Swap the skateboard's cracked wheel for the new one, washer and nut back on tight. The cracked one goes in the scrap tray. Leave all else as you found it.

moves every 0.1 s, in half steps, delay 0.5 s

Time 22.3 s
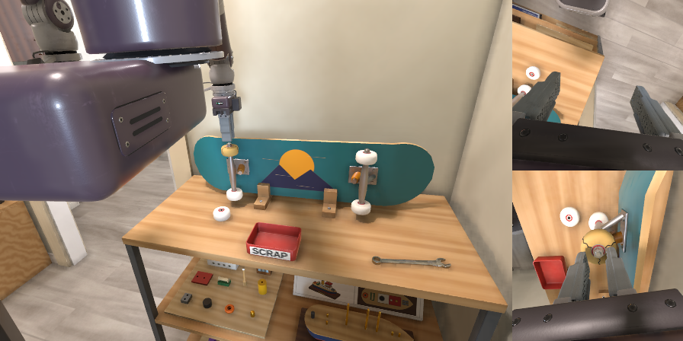C524 R472566453500600500517500599025e472462401 L398538402500600500401500512094e392415379

R499498498500500500485
hold
hold
R499498498500500500496
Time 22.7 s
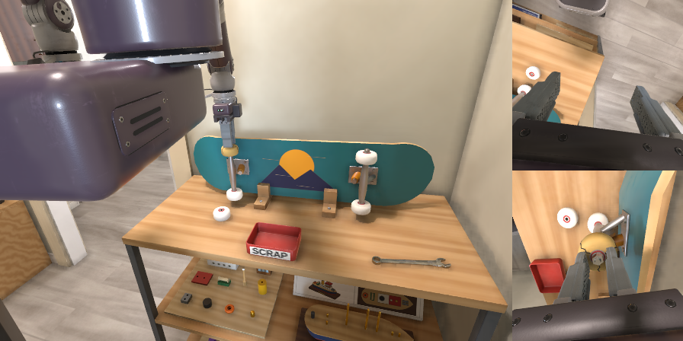C524 R472569453500600500517500599025e472464401 L398538402500600500401500512094e392415379

R499498498500492500500
R499498498500458500500
R501498497501418502500
R501498497501398502500
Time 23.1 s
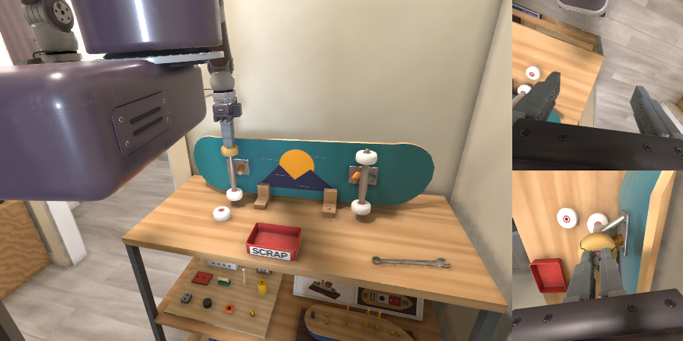C524 R472569453500600500517500599013e472464401 L398538402500600500401500512094e392415379

R501498497498394501500
R501498497498394501500
R501498497500394500500
R501498497500394500500
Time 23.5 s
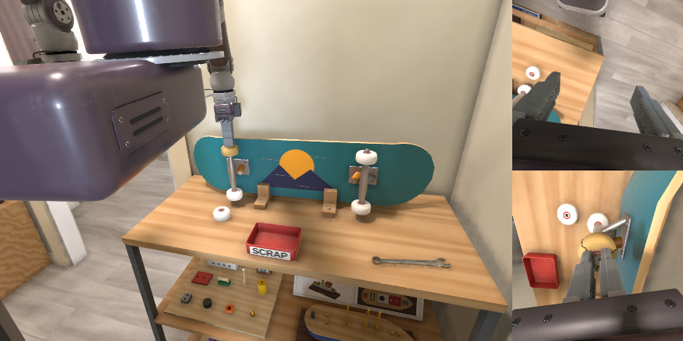C524 R472569453500600500487500599013e472464401 L398538402500600500401500512094e392415379

R501498497500392500500
R501498497500392500500
R501498497498394501500
R501498497498394501500
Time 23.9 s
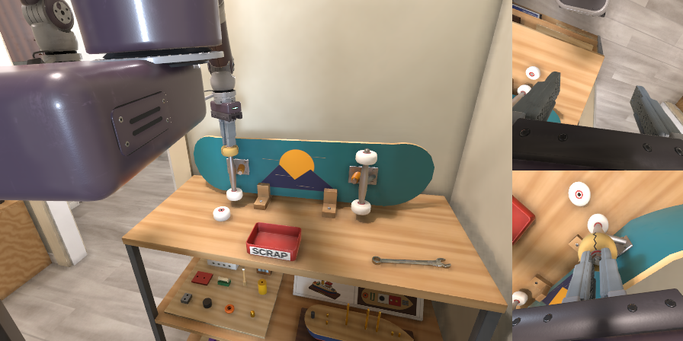C524 R472569453500600500422500563013e473464401 L398539402500600500401500512094e392415379

R501498497501394502500
R501498497501394502500
R501498497500394500500
R503498496500392500500
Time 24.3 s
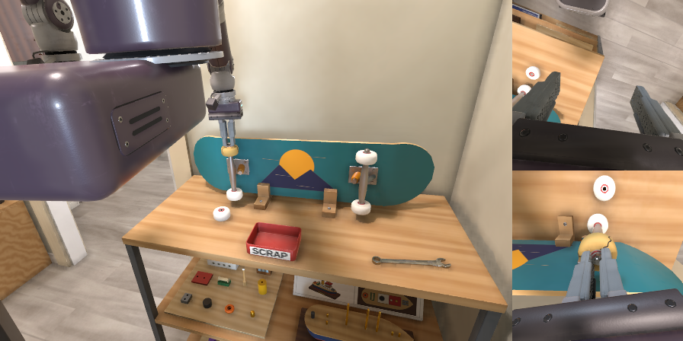C524 R472569453500600500400500490013e473465401 L398539402500600500401500512094e392415379

R503498496500392500500
R503498496500394500500
R503498496500394500500
R501498497500394500500
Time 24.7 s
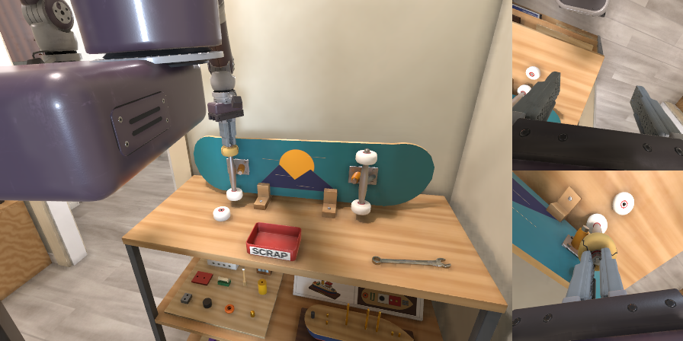C524 R472569453500600500435499424013e473465401 L398538402500600500401500512094e392415379

R501498497500394500500
R501498497501394502500
R502496499501394502500
R502496499500392500500
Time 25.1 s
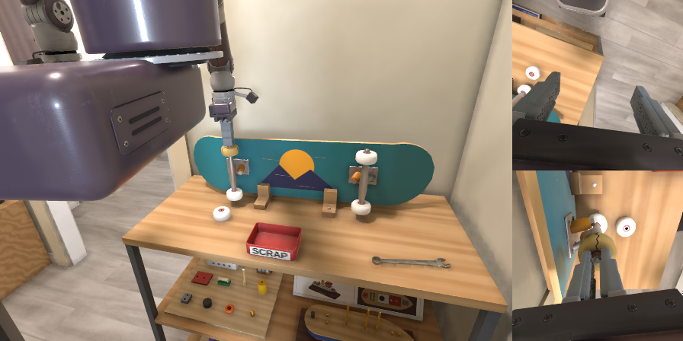C524 R472569453500600500507500400013e472465401 L398539402500600500401500512094e392415379

R502496499500400500500
R502498499500436500500
hold
hold
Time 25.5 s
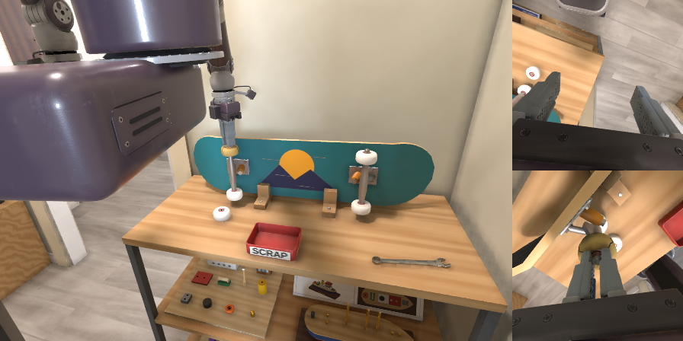C524 R472569453500600500575500433013e472465401 L398539402500600500401500512094e392415379

R502498499500500500500
hold
hold
R502498499502500499510
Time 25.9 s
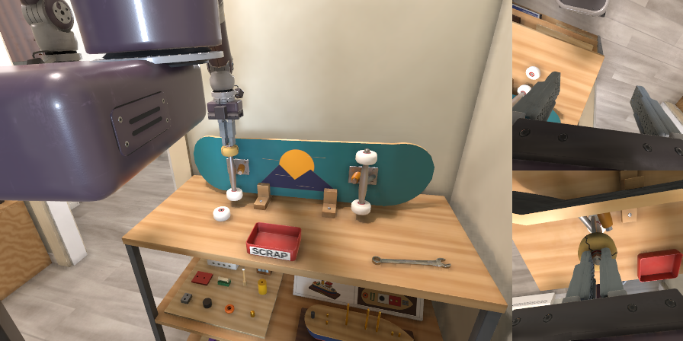C524 R472569453500600500597499475013e472465401 L398538402500600500401500512094e392415379

hold
R501498497
hold
R498498496500508500500
R498498496500544500500
R501498497500586500500
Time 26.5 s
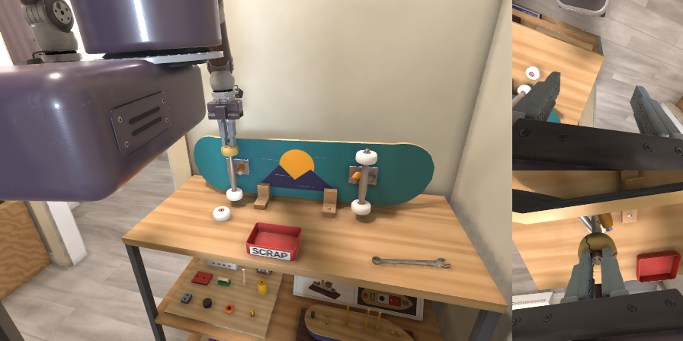C524 R472569453501600500597499476023e472465401 L398539402500600500401500512094e392415379

R501498497500608500500
R501498497500612500500
R499498498501610497500
R499498498501610497500
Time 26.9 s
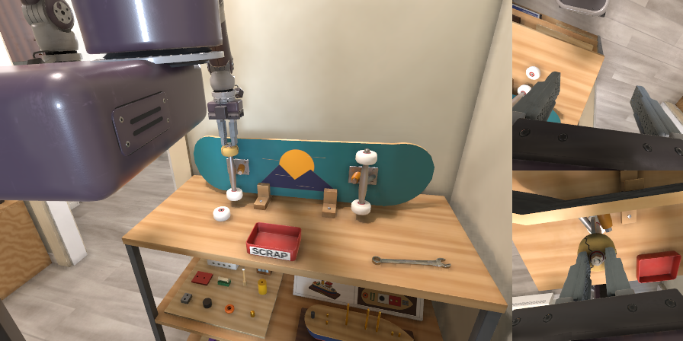C524 R472569453501600500596499470023e472465401 L398538402500600500401500512094e392415379

R499498498500612500500
R501498497500612500500
R501498497500612500500
R499498498499612498500
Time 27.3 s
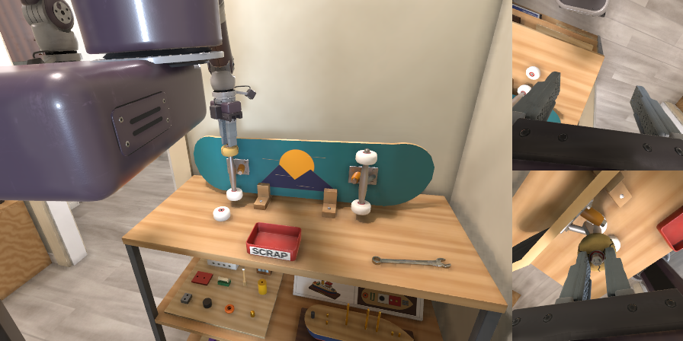C524 R472569453500600500549500413023e473465401 L398538402500600500401500512094e392415379

R499498498499612498500
R499498498502610499500
R501498497502610499500
R500498496500612500500
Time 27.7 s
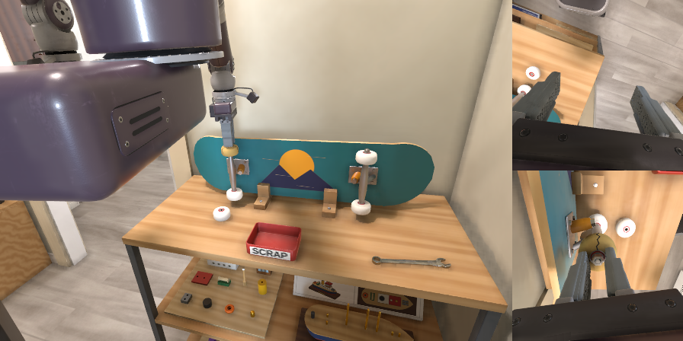C524 R472569453500600500471500404023e473465401 L398538402500600500401500512094e392415379

R501498497500612500500
R499498498500610500500
R499498498499610498500
R499500498499612498500
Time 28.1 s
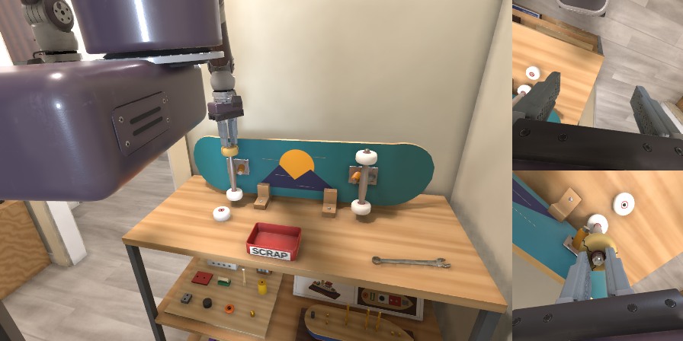C524 R472569453500600500411500455023e473465401 L398539402500600500401500512094e392415379

R501500497502612499500
R501498497502612499500
R501498497500610500500
R499498498500610500500
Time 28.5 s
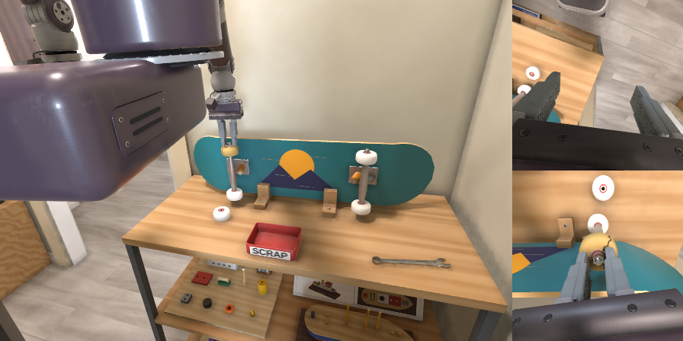C524 R472569453500600500405500532023e473465401 L398538402500600500401500512094e392415379

R499498498502612499500
R499498498501612497500
R501498497499612498500
R501498497500604500500
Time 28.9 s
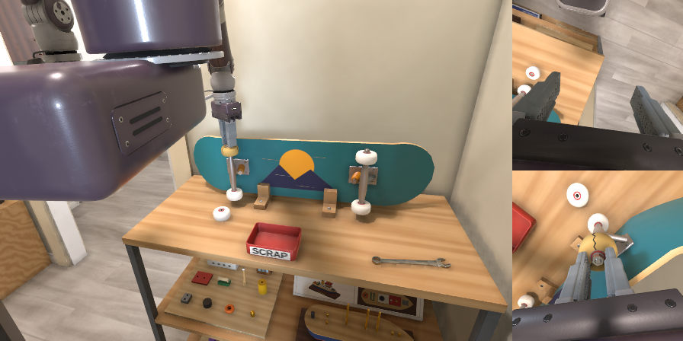C524 R472569453500600500458500591023e473465401 L398539402500600500401500512094e392415379

R501498497502566499500
hold
hold
R499498498500500500500
